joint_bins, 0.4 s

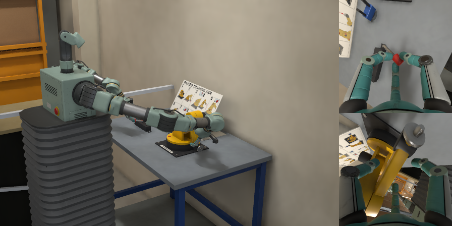R joints 67 48 -72 46 -79 101 -38, 578 -326 143, 6 80 -59, -100 8 0, 80, tips 0 -48 147, 42 24 147, -42 24 147. L joints 83 52 -105 116 -134 51 -79, 514 163 106, 38 -38 -84, -77 -64 -6, 19, tips 0 19 146, 13 -8 145, -16 -9 146. Torso joints 346. Base. Camera -850 -2006 1059, 57 75 -34, 80 -60 1

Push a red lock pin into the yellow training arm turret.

128 128 128 128 128 128 128 143 128 128 128 128 128 128 128 128 128 129 134 144 125 158 138 156 8 128 128 128 128 128 128 128 128 128 128 128 128 128
